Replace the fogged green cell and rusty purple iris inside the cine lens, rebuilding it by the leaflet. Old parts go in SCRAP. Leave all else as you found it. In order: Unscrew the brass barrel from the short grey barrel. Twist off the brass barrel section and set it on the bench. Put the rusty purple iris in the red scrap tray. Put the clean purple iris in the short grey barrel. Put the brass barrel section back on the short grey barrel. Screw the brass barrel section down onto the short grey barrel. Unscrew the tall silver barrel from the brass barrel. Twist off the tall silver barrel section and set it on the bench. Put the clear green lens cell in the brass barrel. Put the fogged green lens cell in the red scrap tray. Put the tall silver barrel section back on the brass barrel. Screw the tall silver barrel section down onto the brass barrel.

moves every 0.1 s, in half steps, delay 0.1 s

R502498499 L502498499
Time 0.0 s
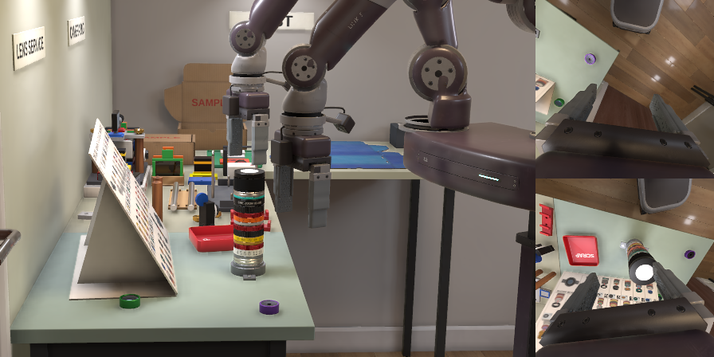C512 R495583677500600500546501411094e543475670 L518588584500600500546500411094e569484582

R502492499 L504494498
R504478498e500482500 L504480498e500482500
R504462500e500464500 L504462498e500464500
R504450500e500454500 L503448501e500454500
R504448500e502454499 L503448501e503454501
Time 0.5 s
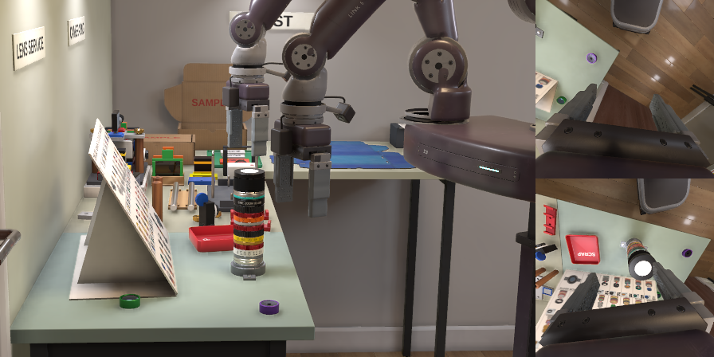C512 R495577677500600500546501411094e544471670 L518583584501600500546500411094e570480582

R502448499e502456499 L502450499e502456499
R502454499e500458500 L502456499e500458500
R502466499e494464501 L504468498e496464500
Re491478500 L504484498e494478501
hold
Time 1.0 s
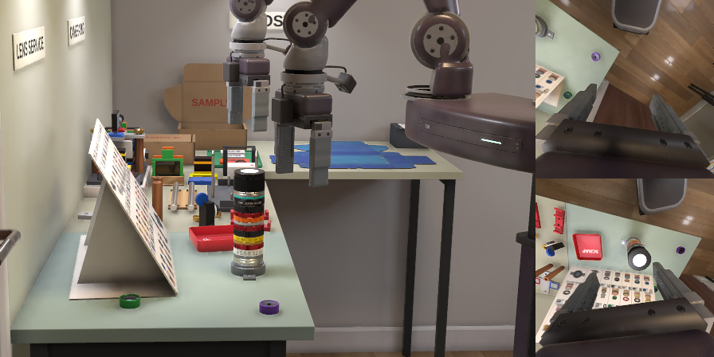C512 R495566677500600500546501411094e544460670 L518572584501600500546500411094e570469582

hold
hold
hold
R504498495500494500500 L508498493501506502500
R506498490500488500500 L513498486501512502500
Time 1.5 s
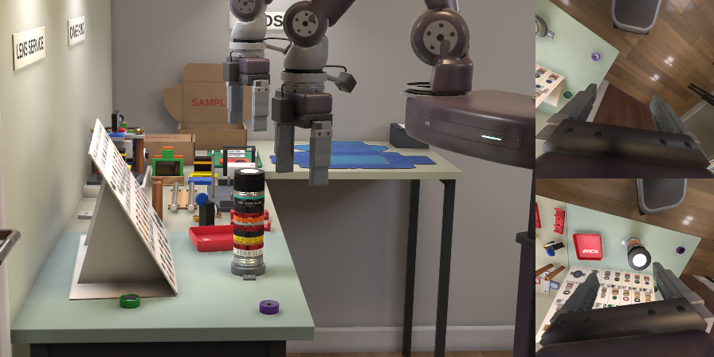C512 R495567677500600500546500411094e543459670 L518572584500600500546500411094e569468582

R507500485500476500500 L523498476501522502500
R510502481500468500500 L532498467500532500500
R511504478500464500500 L535500460498538501500
R510502476498462501500 L536500458498540501500
R510502476498460501500 L537500459500540500500
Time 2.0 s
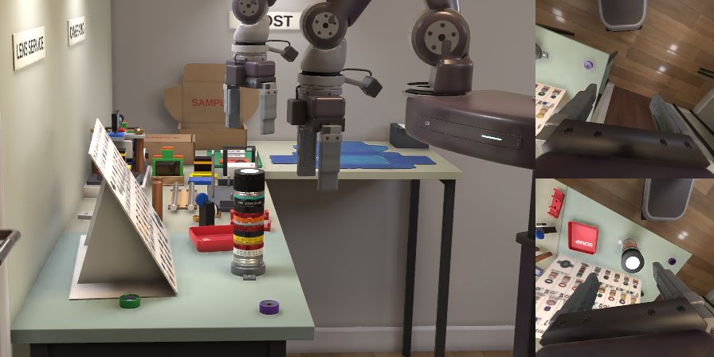C512 R497568673500600500567500425094e543459668 L524573576499600500521500402094e573465579

R510504476500460500500 L537500459500538500500
R510504476500462500500 L537500459499538498500
R510504476500462500500 L538500457497538499500
R511504478500462500500 L536500458498540501500
R510504476500460500500 L537500459500540500500
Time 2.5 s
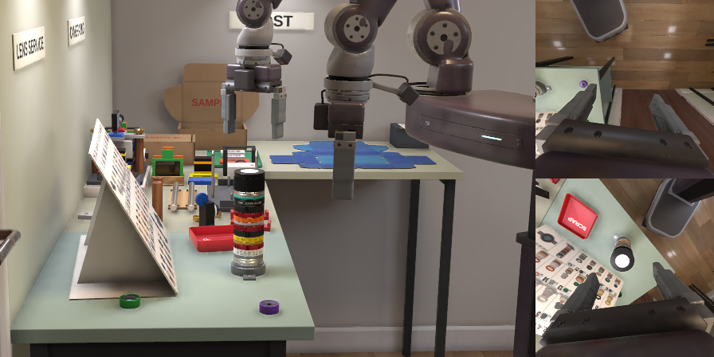C512 R498569667500600500589500454094e544459665 L533573565499600500486500401094e577462573

R510502476498462501500 L539500458500538500500
R509502475496462502500 L538500457499538503500
R510504472492462502500 L539500454501538506500
R511504471489462501500 L542502452503538510500
R512504468485464501500 L544502451506536511500
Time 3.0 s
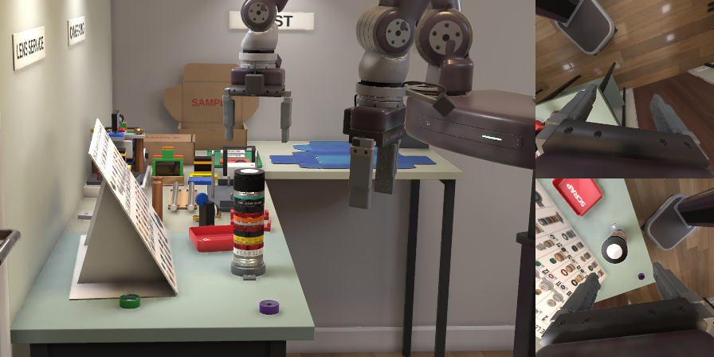C512 R500571660500600497599500487094e544459663 L543573554496600502453500412094e583460566

R513504466482466501500 L543500449507536512500
R513506466479466500500 L544500451509536513500
R513504466479466500500 L544500451510536515500
R513504466480466497500 L544500451512536514500
R513504466482466496500 L544500451513534511500
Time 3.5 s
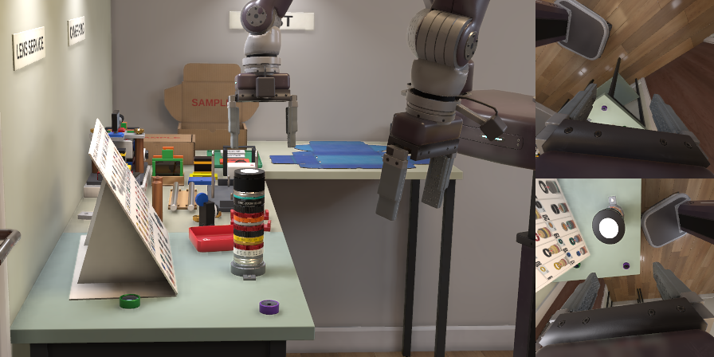C512 R503572651503598481598500519094e543460663 L553574541486598514427500431094e591459556

R514504467481466494500 L545500453515534510500
R513504470481470494500 L544500455514532508500
R511502478486478496500 L535500467510526506500
R508502486492484498500 L523500480505518504500
R506500494 L513500491502508504500
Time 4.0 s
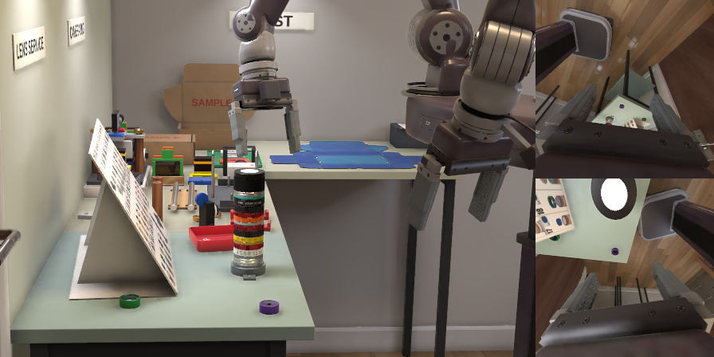C512 R506574644514595470590500543094e539464663 L563574531484594530412500453094e597462545

R504498500497498499500
hold
hold
hold
hold
hold
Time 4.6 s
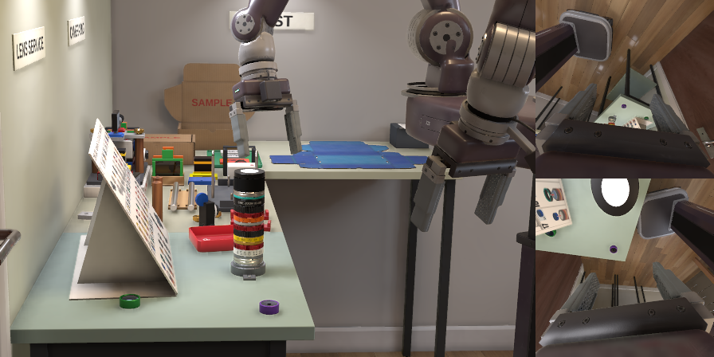C512 R506574643515594469589500545094e539464663 L564574530484594531411499454094e598463543

hold
L504496503
hold
L501498502
hold
B500497498
B500487490
